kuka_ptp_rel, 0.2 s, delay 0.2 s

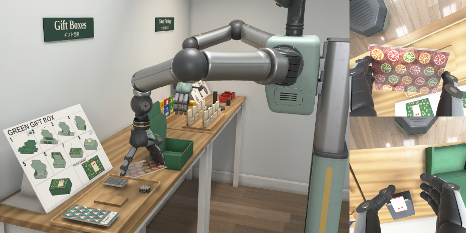R joints 111 39 -118 100 -69 15 60, 548 -211 960, 1 8 -100, 0 100 8, 54, tips 0 -37 145, 23 35 147, 0 35 146, -23 35 147. L joints 98 53 -114 98 -73 2 17, 524 341 875, 0 0 -100, 46 89 0, 126, tips 0 83 140, 23 -81 143, 0 -81 143, -23 -81 143. Torso joints 735. Base. Camera -15 1545 1408, 32 -91 -25, -94 -33 2

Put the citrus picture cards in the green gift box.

R: PTP_REL {A1 0.25, A2 0.06, A3 0.08, A4 0.04, A5 -0.22, A6 0.21, A7 -0.03}
R: GRIP(55.3)
L: PTP_REL {A1 1.35, A2 -3.48, A3 -1.45, A4 3.40, A5 1.00, A6 0.00, A7 17.47}
L: GRIP(125.8)
SET_torso({t1 -2.6})
